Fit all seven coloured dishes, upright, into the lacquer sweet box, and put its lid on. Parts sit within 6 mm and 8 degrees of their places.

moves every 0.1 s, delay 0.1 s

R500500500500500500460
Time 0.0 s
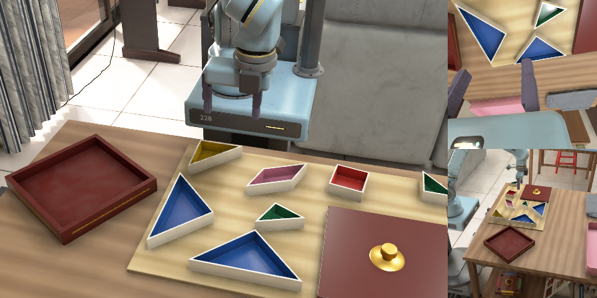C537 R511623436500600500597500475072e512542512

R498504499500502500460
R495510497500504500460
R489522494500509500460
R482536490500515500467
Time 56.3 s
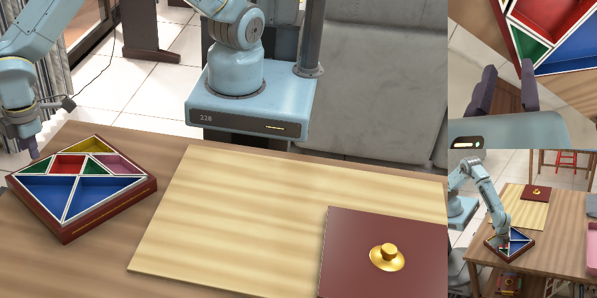C537 R402664463501600501570500428041e454566502

R541490485
R551497481
R558499479500499500500
R561500478
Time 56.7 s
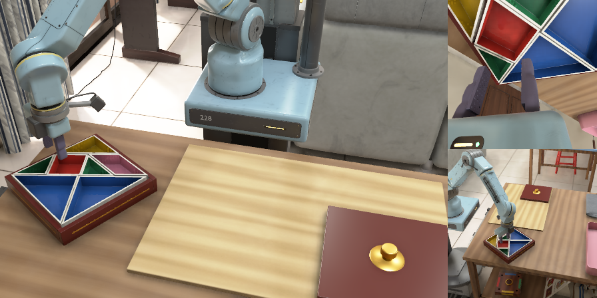C537 R421661456501600501570500428044e465560501

R562500478
R560500478500499500500
R561500478
R562500478
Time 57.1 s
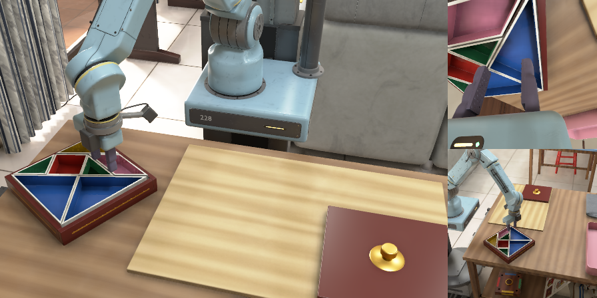C537 R448661446500600501571500429044e480556497

R560500479
R559500479500499500500
R561500478
R561500478
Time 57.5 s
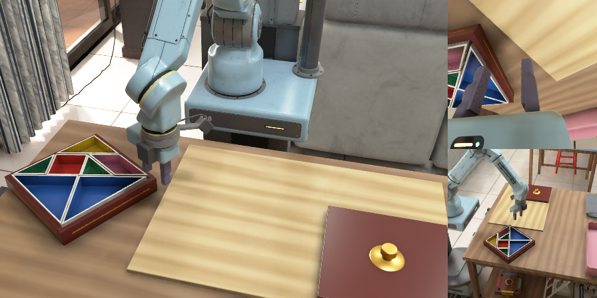C537 R474661437500600501571501430044e494555494

R561500478500499499500
R561501478
R561500477500499500500
R559500478
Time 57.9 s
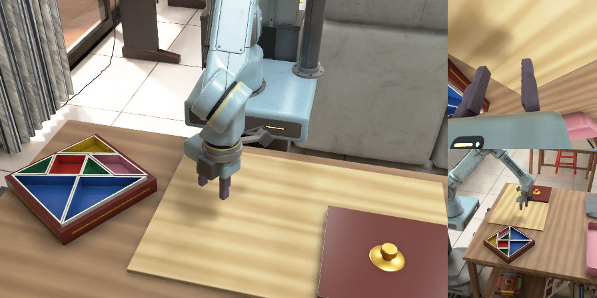C537 R501661427500600501572500431044e509557489

R559500479
R560500479500499500500
R561500478
R561500478
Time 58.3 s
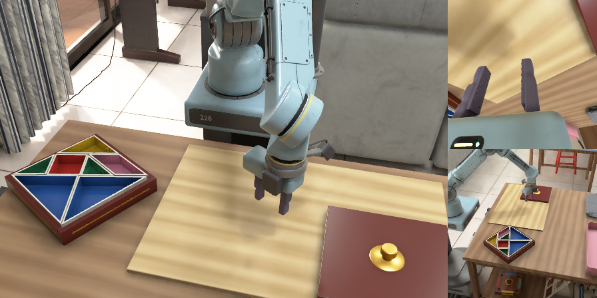C537 R528661417500600501573501431044e523563485

R561501478500499499500
R559501479
R559503479
R553505481499499500500
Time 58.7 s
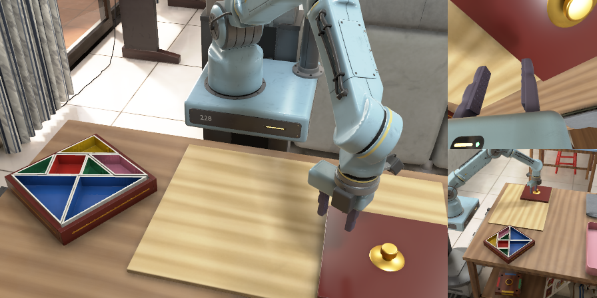C537 R554661407500600501573501432044e536574480

R545506483
R531506488
R519505493
R508502497
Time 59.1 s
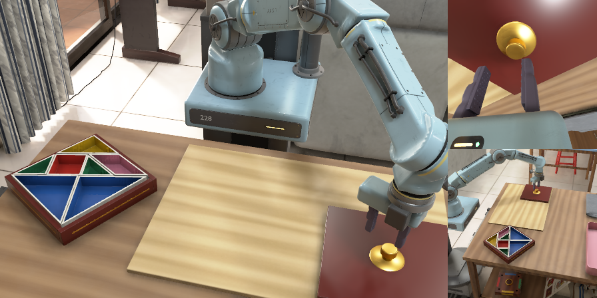C537 R572664401500600501574501433044e546588475

hold
hold
hold
hold
R500508500
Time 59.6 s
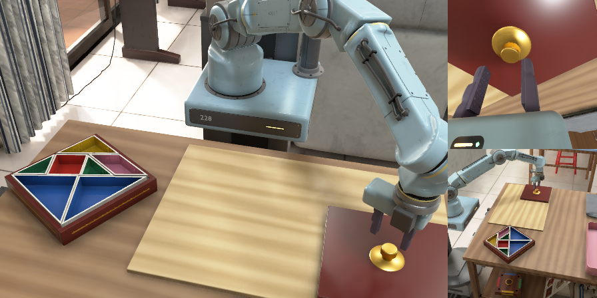C537 R573664400500600500574500433044e547590474

R500517500
R500522500
R499520501500500500460
R499512501500500500460
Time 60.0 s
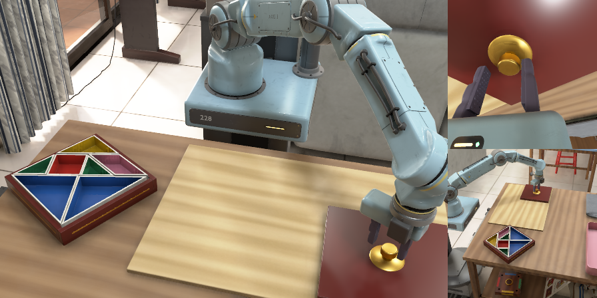C537 R573671400500600500574500433044e548593473

R499505501500500500460
R499501501500500500466
hold
hold
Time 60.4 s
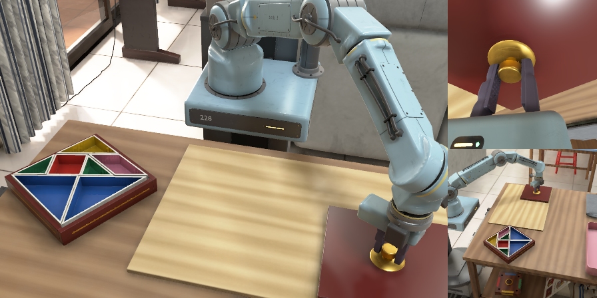C537 R573673401500600500574500433027e548594473

hold
hold
R500488500
R499476500
R494470502
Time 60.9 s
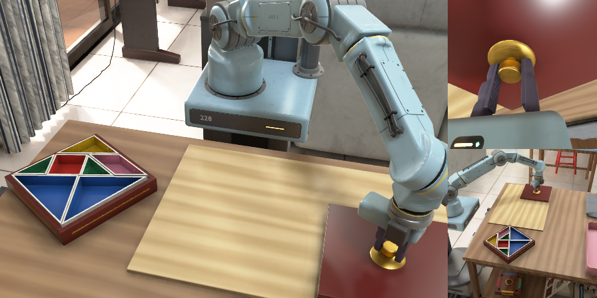C537 R573670401500600501574500433027e548593473

R486472505500501500500
R472480509500503500500
R459488514500505500500
R448494518501506500500
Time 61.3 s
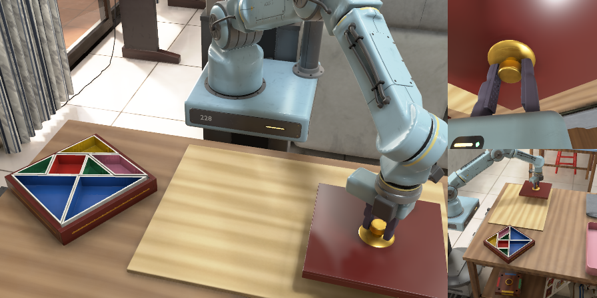C537 R564660404500600500572500430027e544583477

R442497520501506500500
R440499521500507500500
R440499521500507500500
R440498521501507501500
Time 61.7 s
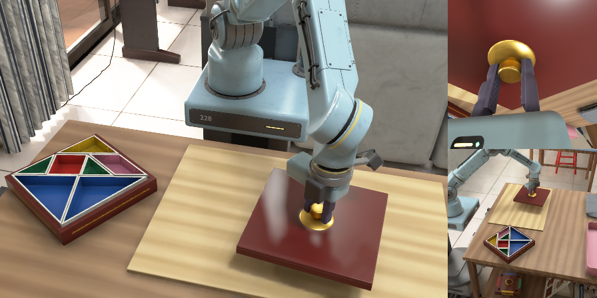C537 R538660413501600500565499424027e532569482

R439499520501507501500
R440499520500506500500
R438499521500506500500
R438499521500507500500
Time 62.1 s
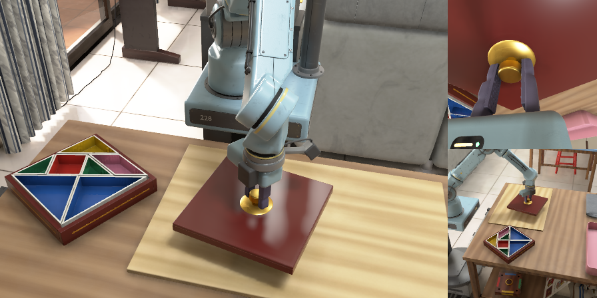C537 R512660422501600500557500418027e519561487

R441499520500507500500
R439499521501507501500
R441499521501506501500
R441499520500506500500
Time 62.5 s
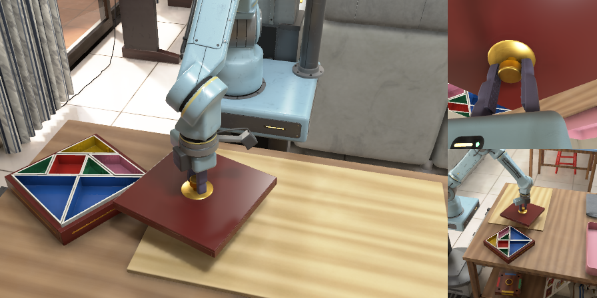C537 R485659431500600501548500412027e506556491

R439499520500507500500
R438499521500507500500
R440499521500507500500
R439500521500507501500
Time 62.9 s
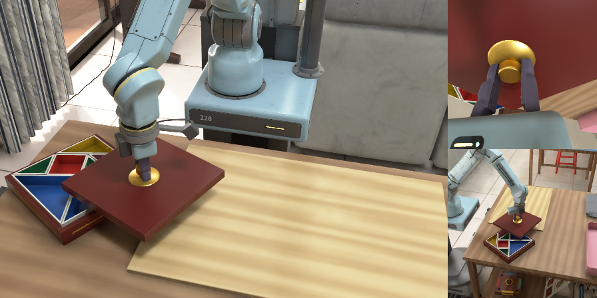C537 R458659441501600500539500408027e493555493

R442502520500506501500
R446504519500506500500
R454506516500506500500
R468506510
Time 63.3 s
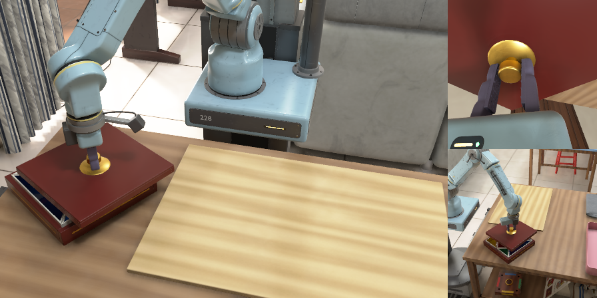C537 R434661450501600500530500405027e479558495

R480504507500502500500
R492501503
R498500501
hold
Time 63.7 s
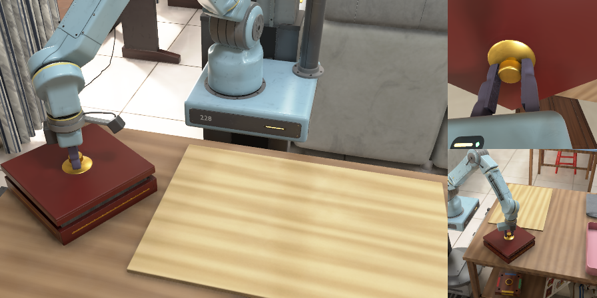C537 R426663452501600500527500404027e473560495

hold
R500502500501500500500
R501504500
R501506500
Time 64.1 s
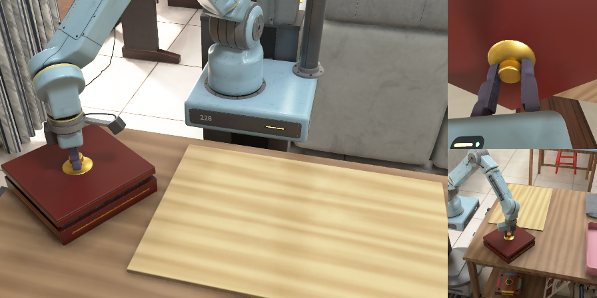C537 R426664452501600501527500404027e473561495

R500506500
R500505500
R500503500
R500501500
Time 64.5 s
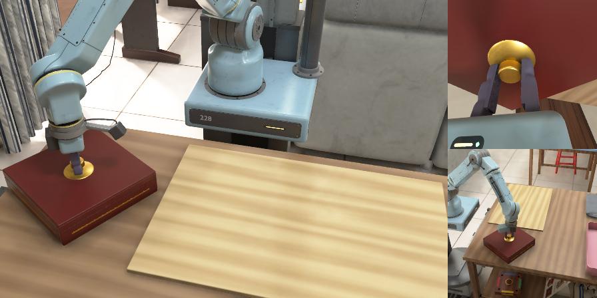C537 R427666452501600501527500404027e472562494

hold
hold
R500501500500500500517
hold
hold
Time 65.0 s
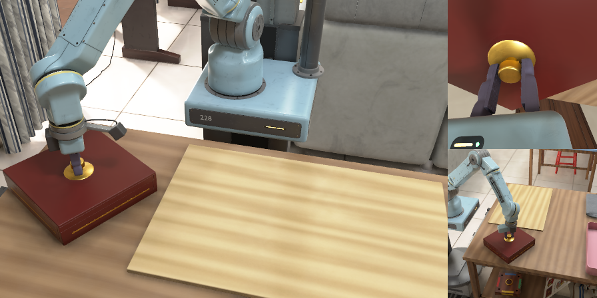C537 R427667452501600500527500404030e472562494

hold
R500496500500500500516
R501490499
R501479499500500500522
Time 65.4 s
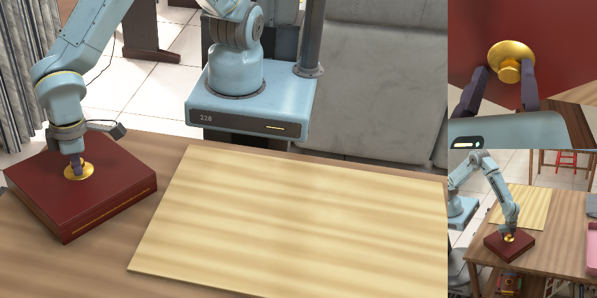C537 R426666452501600500527500404051e472562494

R500466499
R500458500
R500459500
R500466500
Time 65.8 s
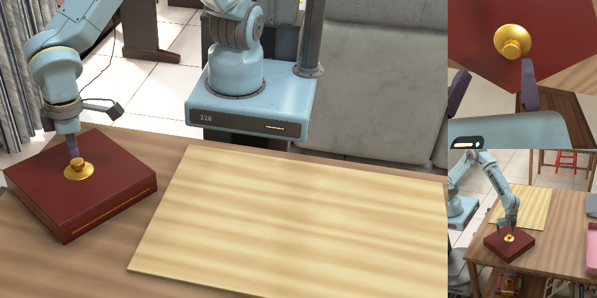C537 R427653452501600500527500404072e476556498

R500476500
R500488500
hold
hold
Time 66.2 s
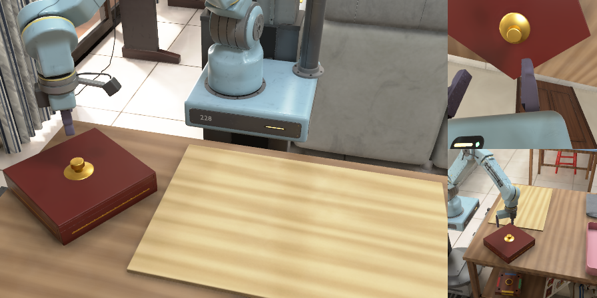C537 R427642452501600500527500404072e478553502

hold
hold
hold
hold
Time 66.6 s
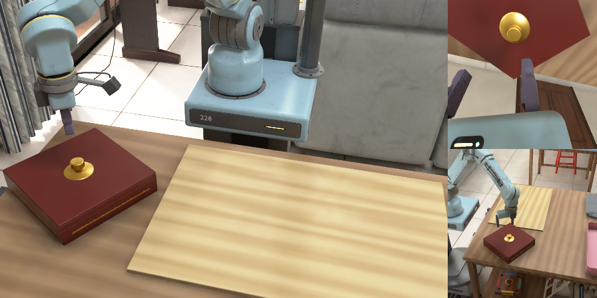C537 R427642452501600500527500404072e478553502

hold
hold
hold
hold
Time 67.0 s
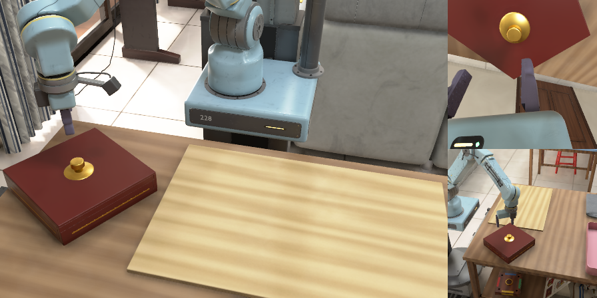C537 R427642452501600500527500404072e478553502

done
